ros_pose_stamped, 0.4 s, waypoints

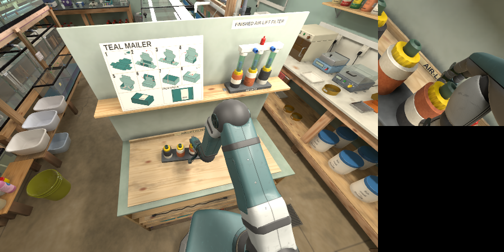R 523 282 994, 22 10 -97, 82 52 24, 60, tips 15 10 125, 21 85 126, 4 85 126. Base. Head 14 49. Camera 16 192 1808, 63 15 -76, 23 -97 0
pose: {position: {x: 0.5225, y: 0.2818, z: 0.9937}, orientation: {x: 0.483, y: 0.867, z: 0.096, w: 0.074}}
gripper: {position: 0.0603}
thumb: {thumb_x: 0.0149, thumb_y: 0.0097, thumb_z: 0.1247}
index: {index_x: 0.0212, index_y: 0.0851, index_z: 0.1256}
middle: {middle_x: 0.0044, middle_y: 0.0850, middle_z: 0.1260}
base: {forward: 0.0000, left: 0.0000, turn_left: 0.000}
head: {pan: 0.236, tilt: 0.864}

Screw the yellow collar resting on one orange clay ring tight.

pose: {position: {x: 0.5261, y: 0.2832, z: 0.9986}, orientation: {x: 0.404, y: 0.907, z: 0.024, w: 0.113}}
gripper: {position: 0.0208}
thumb: {thumb_x: 0.0175, thumb_y: 0.0408, thumb_z: 0.1187}
index: {index_x: 0.0203, index_y: 0.0637, index_z: 0.1227}
middle: {middle_x: 0.0044, middle_y: 0.0728, middle_z: 0.1234}
